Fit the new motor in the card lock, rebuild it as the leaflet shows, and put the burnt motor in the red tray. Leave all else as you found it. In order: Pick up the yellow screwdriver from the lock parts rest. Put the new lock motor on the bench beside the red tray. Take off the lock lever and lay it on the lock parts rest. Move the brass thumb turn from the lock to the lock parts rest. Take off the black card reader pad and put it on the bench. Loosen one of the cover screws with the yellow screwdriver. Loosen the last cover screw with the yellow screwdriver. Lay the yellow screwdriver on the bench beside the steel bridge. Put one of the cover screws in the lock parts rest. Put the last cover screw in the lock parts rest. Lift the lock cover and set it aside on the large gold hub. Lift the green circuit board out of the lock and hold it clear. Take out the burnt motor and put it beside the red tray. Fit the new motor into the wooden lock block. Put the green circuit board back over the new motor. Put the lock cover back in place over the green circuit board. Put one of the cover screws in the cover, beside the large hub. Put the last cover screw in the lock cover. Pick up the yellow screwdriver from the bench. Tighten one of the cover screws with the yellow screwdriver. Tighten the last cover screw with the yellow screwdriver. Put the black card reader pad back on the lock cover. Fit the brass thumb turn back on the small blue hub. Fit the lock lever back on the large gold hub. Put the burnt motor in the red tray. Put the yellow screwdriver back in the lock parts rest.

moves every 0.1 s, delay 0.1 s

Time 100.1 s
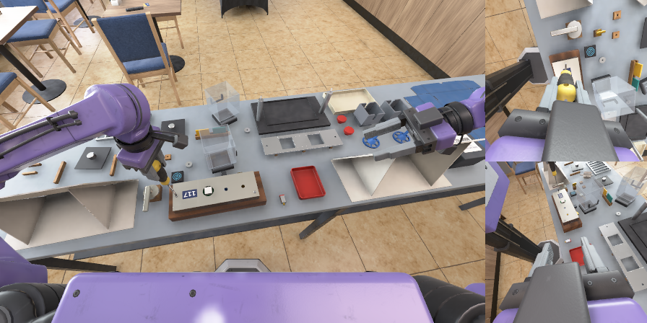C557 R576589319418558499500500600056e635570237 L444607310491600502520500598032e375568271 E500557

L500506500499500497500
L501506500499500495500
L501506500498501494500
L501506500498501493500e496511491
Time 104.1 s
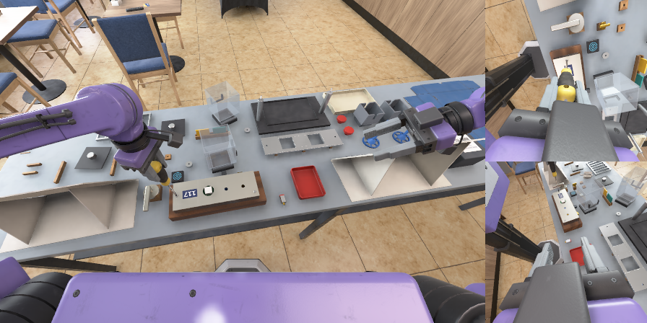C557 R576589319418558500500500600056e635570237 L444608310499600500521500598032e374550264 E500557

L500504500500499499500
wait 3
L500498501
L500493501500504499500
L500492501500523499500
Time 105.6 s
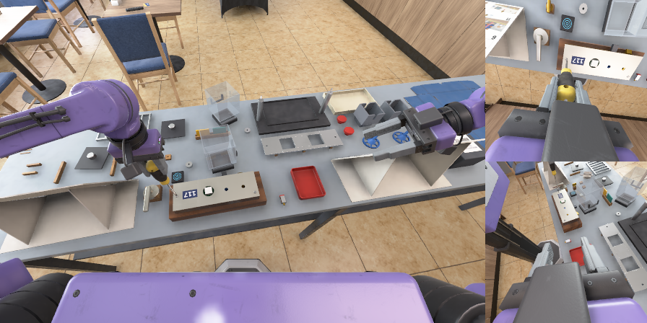C557 R576589319418558499500500600056e635570237 L444606310501600500600499494032e374554264 E500557

L500500500500576500500
L500500501500575500500
L500500501500575500500
L500500500500575500500e499510503
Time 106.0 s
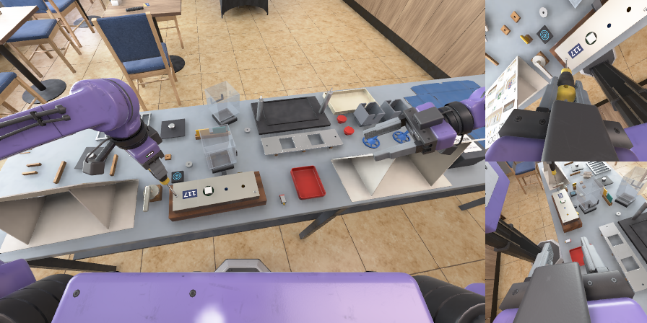C557 R576589319418558499500500600056e635570237 L444606311500600499570499429032e373556265 E500557

L501500500500576500500
L501500499500576500500
L501500500500575499500
L500500500500575499500
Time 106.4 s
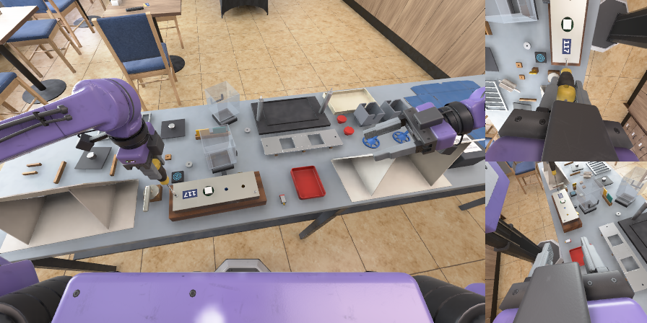C557 R576589319418558499500500600056e635570237 L444606311500600499494499400032e374559266 E500557

L500500500500575499500e499509501
L500500499501576500500
L500499499501576500500
L500499499501576500500e500511502
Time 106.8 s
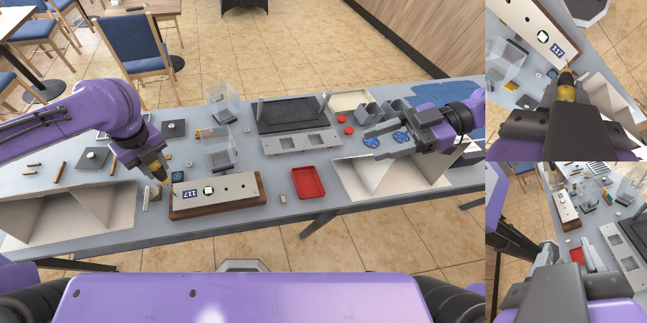C557 R576588319418558499500500600056e635570237 L444606310500600500416500446032e374562267 E500557

L500500499500575500500
L500500499500575500500
L500500500500575500500
L500500500500575499500e500509501
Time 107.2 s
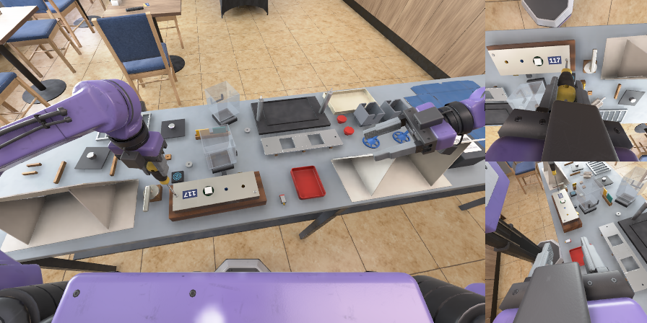C557 R576589319418558499500500600056e635570237 L444606310500600500401500516032e374564268 E500557

L500500500500576499500
L499500500500576500500
Re500500500 L499500500500576500500e501512502
L499500500500575500500
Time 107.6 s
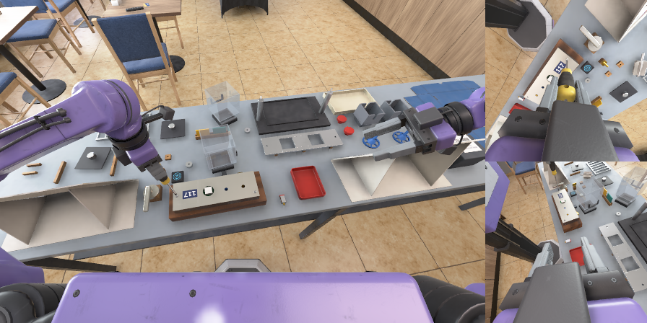C557 R576589319418558499500500600056e635570237 L444606310500600500456500590032e374568268 E500557

L500500500500571500500
L500499500500552500500
L500499499500530500500
hold
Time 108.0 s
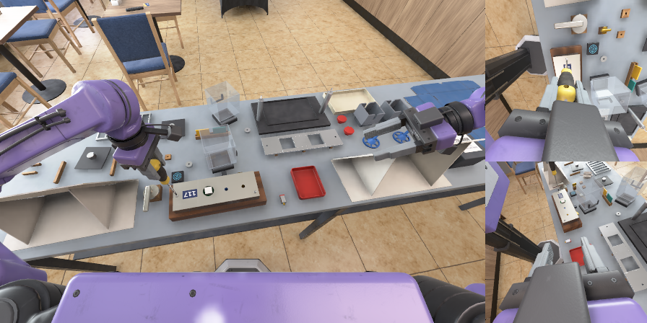C557 R576589319418558500500500600056e635570237 L444606310500600500518500598032e374571269 E500557

hold
L500500500
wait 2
L499501501
L499501501499499500500
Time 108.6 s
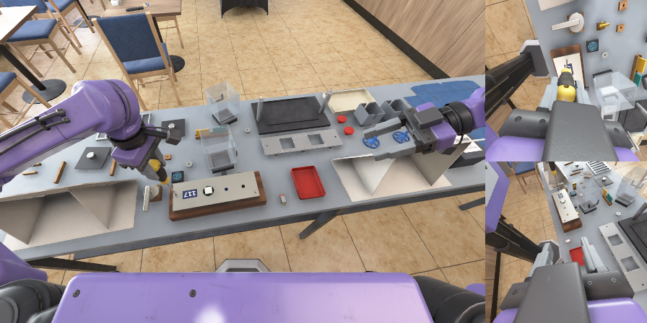C557 R576589319418558499500500600056e635570237 L444606310500600500521500598032e374571269 E500557

L499502501
L499504500
L500508500
L500509499500488500500
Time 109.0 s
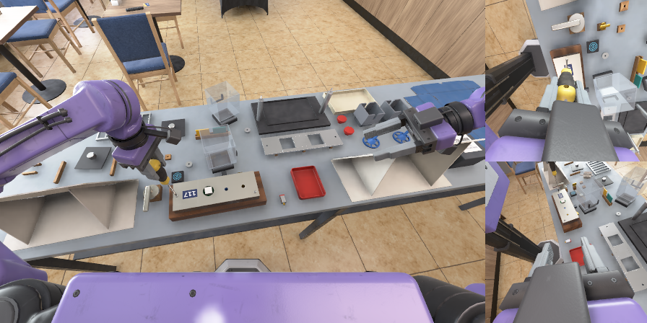C557 R576589319418558499500500600056e635570237 L444607311500600499520501598032e374571268 E500557

L500507499500465500500e498501497
L500504499500444500500e498497497
L500504500500431500500e499495498
L500504500499426500500e498493498
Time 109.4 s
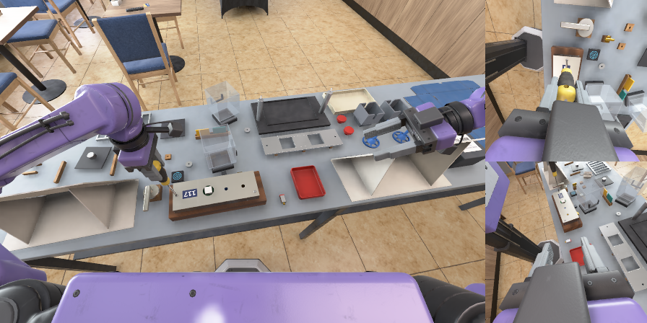C557 R576588319418557500500500600056e634570238 L444608311500600500482500598032e373571268 E500557

L500504501499425500500e499493499
L500504500499424500500
L501504500499424500500
L500504500500424500500
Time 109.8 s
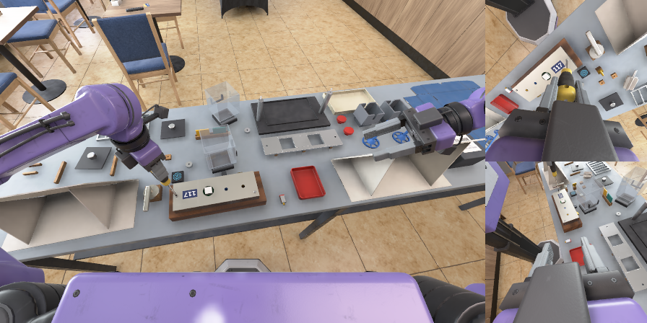C557 R576589319418557500500500600056e634570237 L444608311501600500416501554032e373568268 E500557

L500504501499424500500
L500504501499424499500e500494498
L500504501499423499500e501495499
L500504501499424499500e500495498
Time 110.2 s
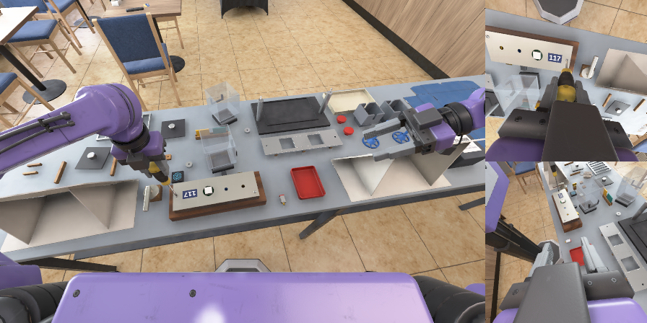C557 R576589319418557500500500600056e634570237 L444608311501600500407501463032e373564267 E500557

L500504501500424499500e500495498
L500504501500424499500e500494498
L500504501500424500500e501494500
L500504501499423499500e501493499
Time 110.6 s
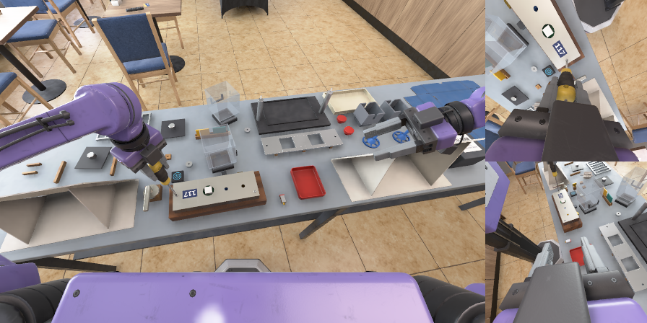C557 R576588319418558500500500600056e635570237 L444608311500600501465501406032e373562267 E500557

L500504501499423499500e500493498
L500504501500424499500e500494498
L499504501500424499500e500495498
L499504501500424499500
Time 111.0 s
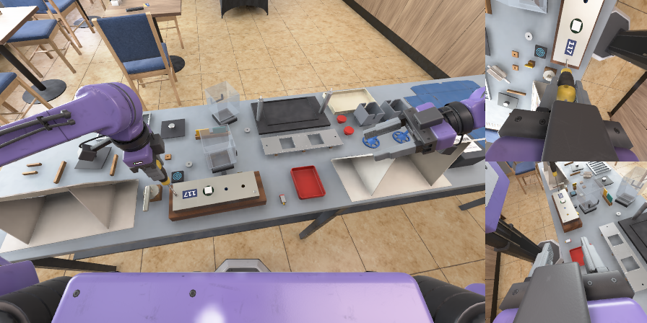C557 R576589319418557500500500600056e635570237 L444607311500600501537501407032e373560267 E500557

L499504501500424499500
L499504501500424499500
L499504500500424499500e500495497
L499504500500423499500e500495497
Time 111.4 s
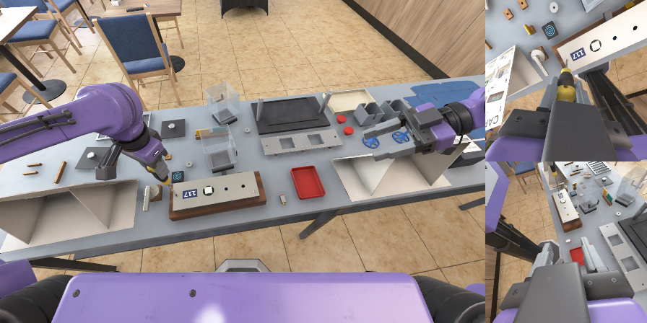C557 R576589319418557500500500600056e634570237 L444608311499600500597501475032e373557266 E500557

L499504500500423499500e500495497
L499504500500423499500e500494497
L500504500500424499500e501494498
L500504500500424500500e501492498
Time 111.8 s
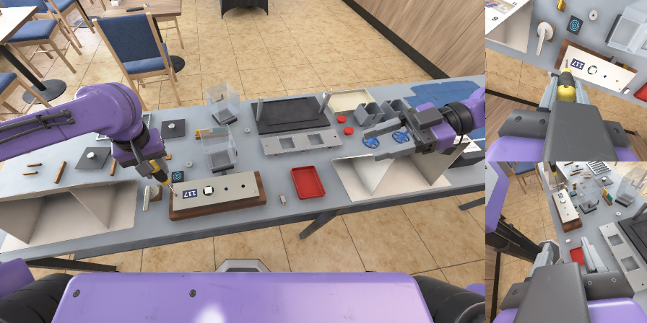C557 R576589319418557500500500600056e635570237 L444608311500600500589500547032e374555265 E500557

L500504500500424500500e501492498
L500504500500436499500e501490496
L499504500500458499500e501491496
Le500496497
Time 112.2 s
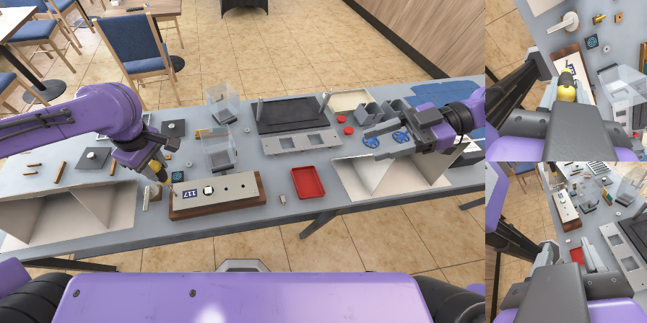C557 R576589319418557500500500600056e634570237 L444608311500600500526500597032e374551264 E500557

hold
hold
hold
L500498501
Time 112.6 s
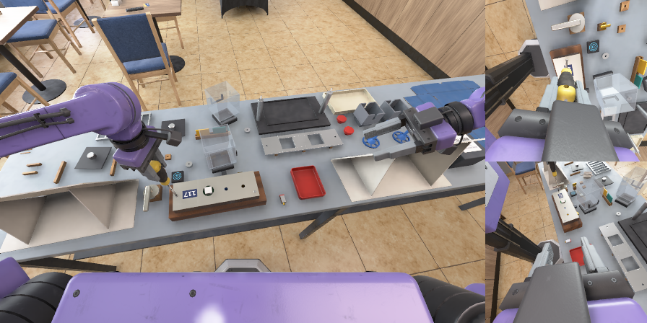C557 R576589319418557500500500600056e634570237 L444608311500600500520500598032e374550264 E500557

L500493501500504500500
L500492501500523500500
L500493501500546500500
L500497500500564500500
L500499500500572500500
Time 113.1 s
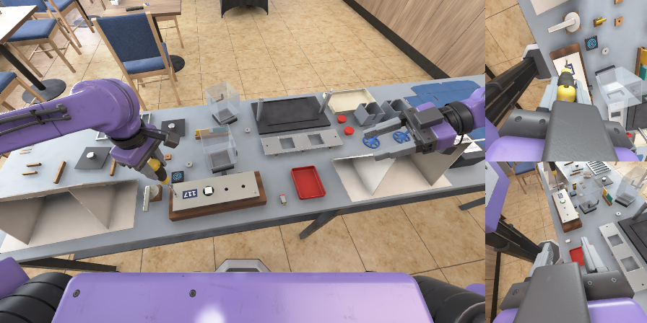C557 R576588319418558499500500600056e635570237 L444606311500600500547500588032e374550264 E500557

L500500500500574500500e498509502
L500500501500575500500
L500500501500575500500
L500500501500575500500e499510503
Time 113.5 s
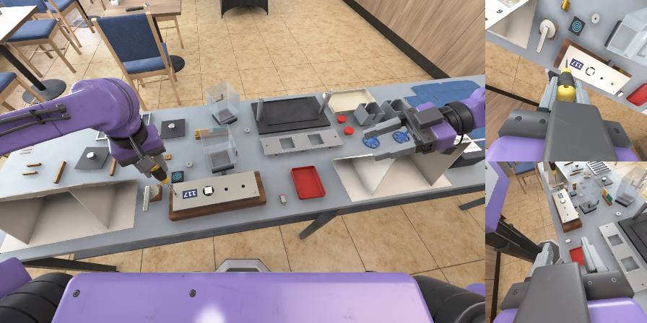C557 R576588319418558499500500600056e635570237 L444606311500600500597500526032e374553265 E500557

L501500500500575500500
L501500500501576500500
L501500500501576500500
L500500500501576500500e500509502
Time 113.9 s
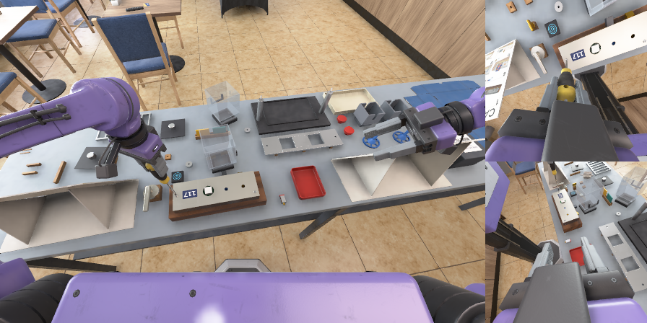C557 R576588319418558499500500600056e635570237 L444605311500600500584500446032e374556265 E500557

L500500499500575500500
L501500499500575500500
L501500499500575500500e499510502
L500500499501576500500
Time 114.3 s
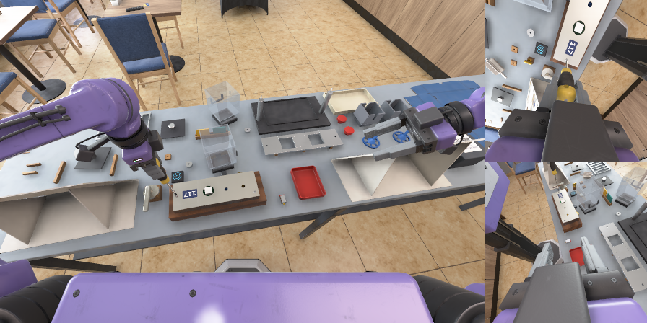C557 R576588319418558499500500600056e635570237 L444605311501600500526500403032e373558266 E500557

L500500499501576500500
L500500499501576500500
L500500499500575500500e500510503
L500500499500575500500
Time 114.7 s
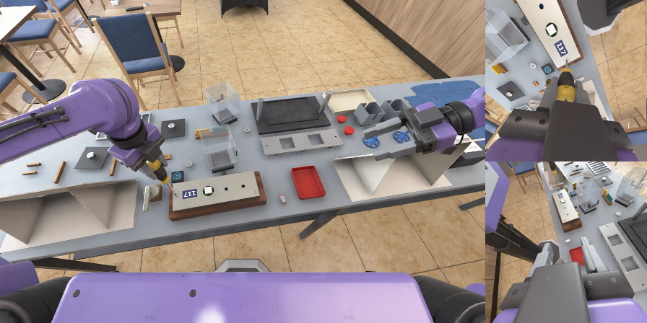C557 R576588319418558499500500600056e635570237 L444605311501600501445501416032e373560266 E500557

L500500500500575500500
L500500500500575500500
L499500499501576500500
L499500499500576500500e500510502
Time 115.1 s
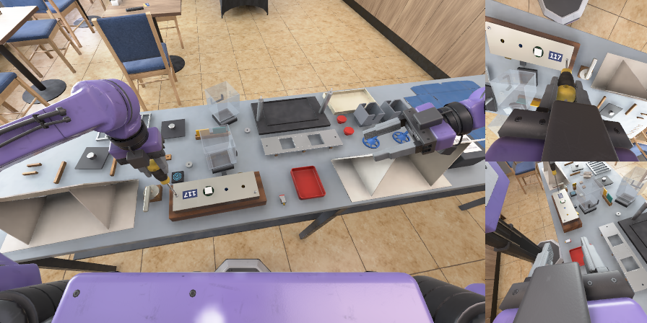C557 R576589319418558499500500600056e635570237 L444606311501600500400501495032e373564267 E500557

L499499499500576500500
L499500500500575500500
L499500500500575500500
L500500500500575499500e500511503
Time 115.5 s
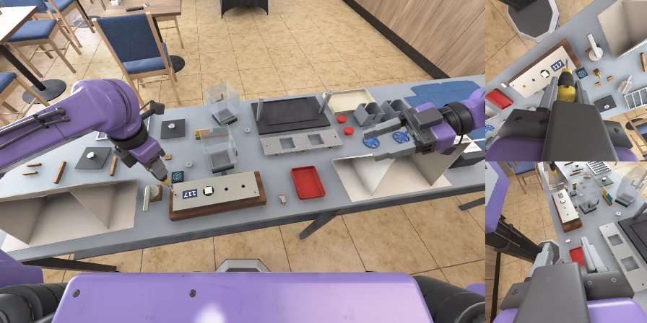C557 R576589319418558499500500600056e635570237 L444606310500600499430501571032e374567268 E500557

L500500500500576500500
L500500500500572500500
L499500500500552500500
L500499500500529500500
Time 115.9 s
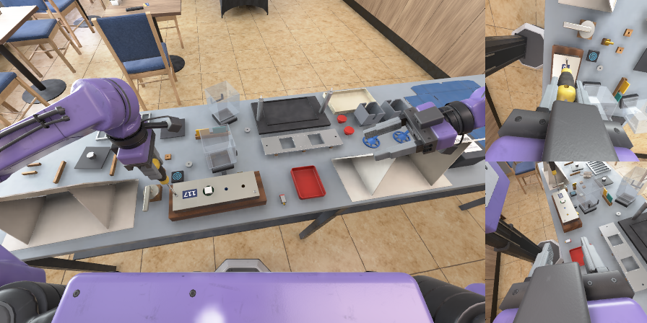C557 R576588319418558499500500600056e635570237 L444605310500600499504501600032e374569269 E500557

hold
L500499500
hold
hold
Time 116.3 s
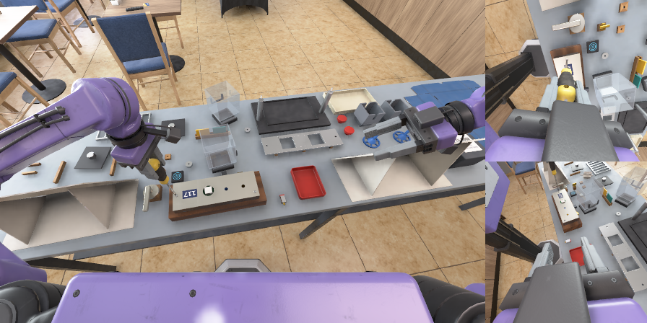C557 R576588319418558499500500600056e635570237 L444605310500600499520501598032e374570269 E500557

L500501500501501500500
L500503499
L500507499
L500510499500496500500
L501508500500477500500e499504499
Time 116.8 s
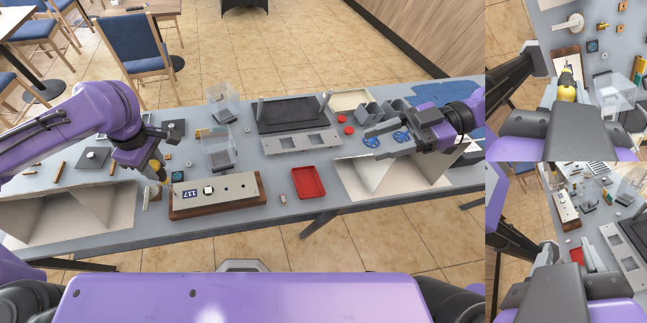C557 R576588319418558499500500600056e635570237 L444607310500600500520500598032e374570268 E500557

L501505500500454500500
L501504500500437500500
L501504501500428499500
L500504501499425499500
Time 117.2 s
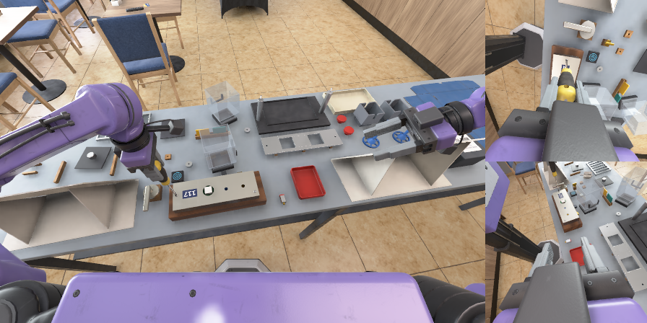C557 R576588319418557500500500600056e634570237 L444607311499600500464499593032e373569269 E500557

L500504501499424499500e499494498
L500504501500424499500e499494497
L501504501500424499500e499496498
L500504501500424499500
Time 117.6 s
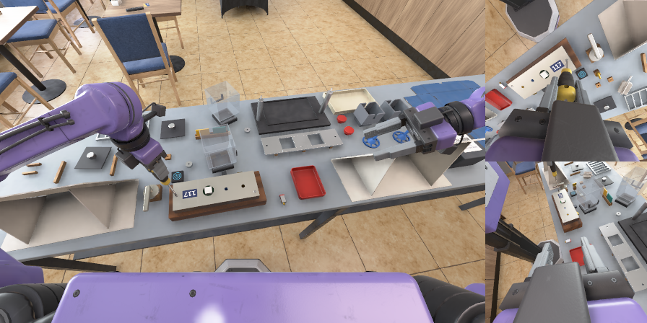C557 R576588319418557500500500600056e635570237 L444607311500600500411500545032e373567268 E500557

L500504501499423499500
L500504501499423499500
L500504501499423499500
L500504501499424499500e500495498
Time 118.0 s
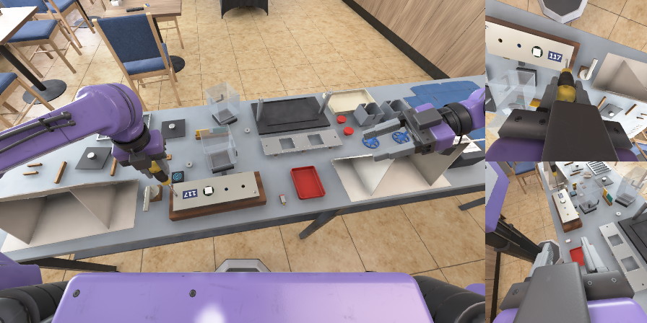C557 R576589319418558500500500600056e635570237 L444608311500600500407500464032e373565267 E500557

L500504501499424499500e499495497
L500504501499424499500e499495497
L500504501500424499500e499495497
L499504501500424499500e498496496
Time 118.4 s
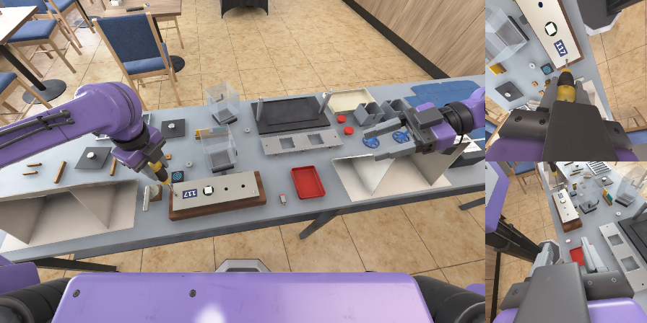C557 R576588319418558500500500600056e635570237 L444607311500600500474500403032e373561267 E500557

L499504500500424499500
L499504501500423499500
L499504501500423499500
L499504501500424499500e500494497
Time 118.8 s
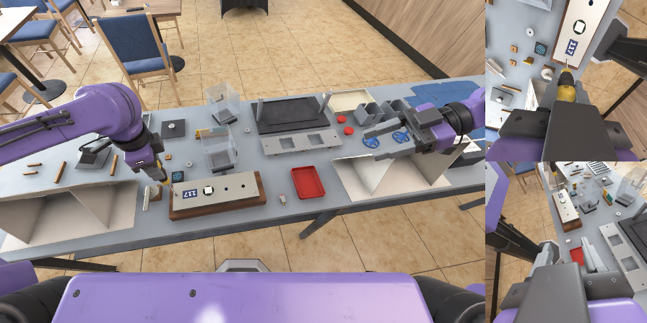C557 R576589319418557500500500600056e635570237 L444608311500600501555501416032e373559266 E500557

L499504500500424499500e500495497
L500504500500424499500e499496497
L500504500500423499500e500496498
L500504500500423499500
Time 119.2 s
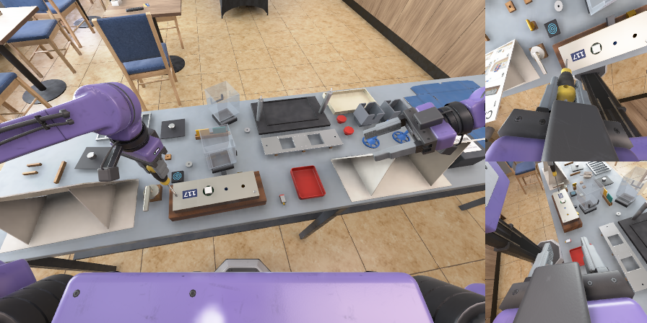C557 R576589319418557500500500600056e634570237 L444607311500600501597500474032e373557266 E500557

L500504500500424499500
L500504500500424499500
L500503500500424499500e500493497
L500503500500424499500
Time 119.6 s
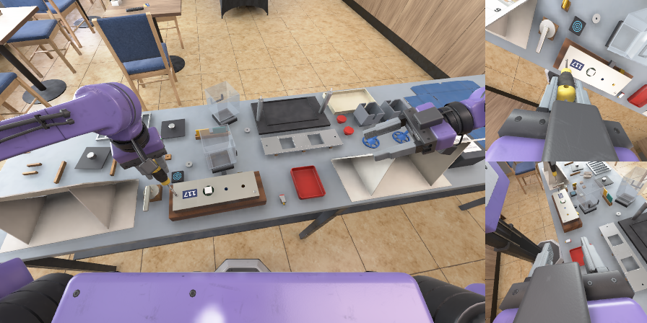C557 R576589319418557500500500600056e634570237 L444607311500600500578500563032e374553265 E500557

L500503500500427499500
L500503500500447500500
L500503500500469500500
hold
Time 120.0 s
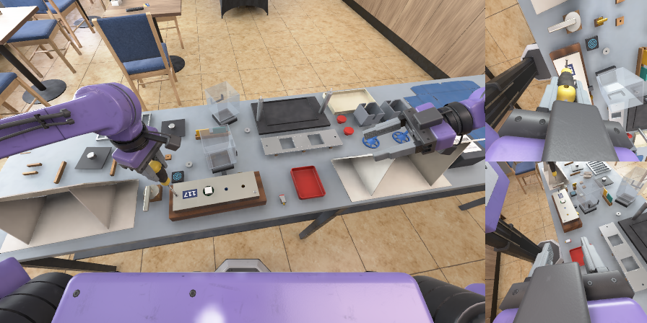C557 R576589319418558500500500600056e635570237 L444608310500600500524500597032e374551264 E500557

hold
hold
hold
L499498500
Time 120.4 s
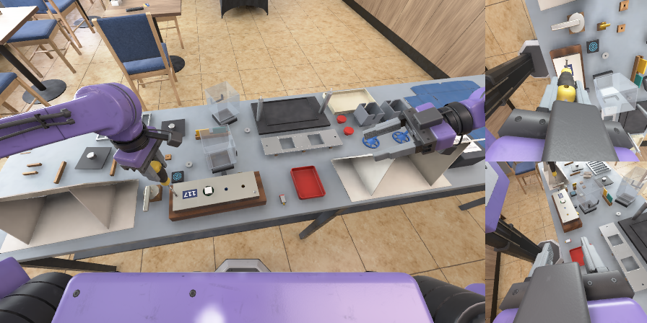C557 R576589319418558500500500600056e635570237 L444608310500600500521500598032e374551264 E500557

L500493500500504500500
L499492501500523500500
L500493501500546500500
L500497500500563500500
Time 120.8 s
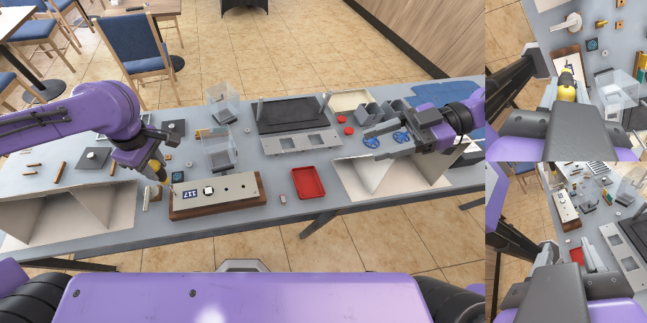C557 R576589319418558499500500600056e635570237 L444606310500600500540500592032e374550264 E500557

L500499500500572500500
L499500501500574500500
L499500501500575500500e498512502
L499500501501575500500
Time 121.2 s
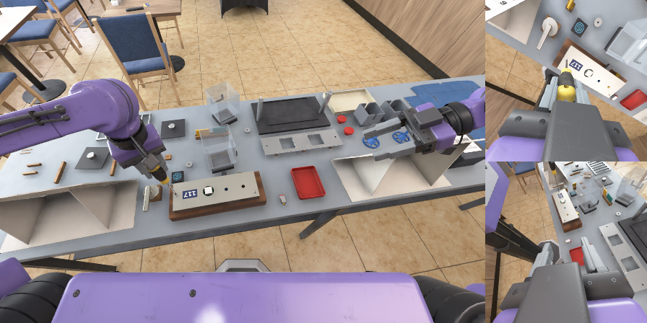C557 R576589319418558499500500600056e635570237 L444605311500600500594500535032e374553264 E500557

L500500500501576500500
L500500500501576500500
L501500500500576500500
L501500501500575501500e499507503
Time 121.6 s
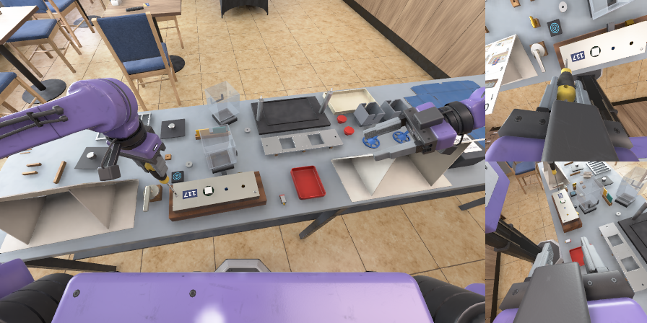C557 R576588319418558499500500600056e635570237 L444605311501600501589500454032e373555264 E500557

L501500501500575500500
L501500501501575500500
L500500500501575500500e501509503
L500500499501576500500
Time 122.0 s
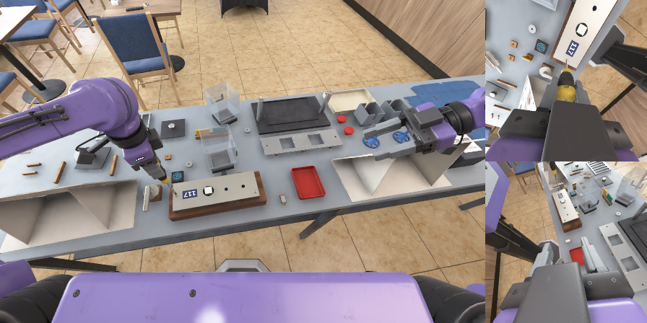C557 R576589319418558499500500600056e635570237 L444605311501600500525500403032e373558265 E500557

L500500499501576500500
L501500499500576500500e501508504
L501500500500575500500
L501500500501575501500
